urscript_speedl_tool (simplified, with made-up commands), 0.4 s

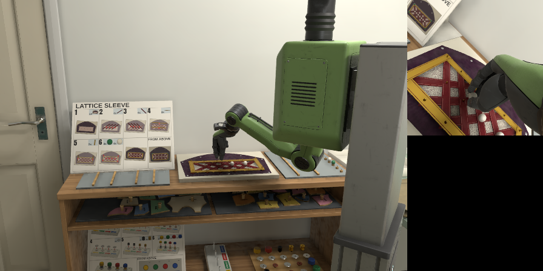R 66 480 1389, -1 100 4, -38 -4 92, 9, tips 14 35 125, 24 58 126, 6 59 125, -10 41 60. Base. Camera 548, 0 27 96, 100 0 0

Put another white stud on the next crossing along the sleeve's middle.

speedl(in_tool([0.013, -0.001, 0.040, 0.00, 0.00, -0.08]), a=5)
rq_move(255)
set_thumb([0.000, 0.000, 0.000])
set_index([0.000, 0.000, 0.000])
set_middle([0.000, 0.000, 0.000])
set_ring([0.000, 0.000, 0.000])
set_base([0.000, 0.000, -0.002])
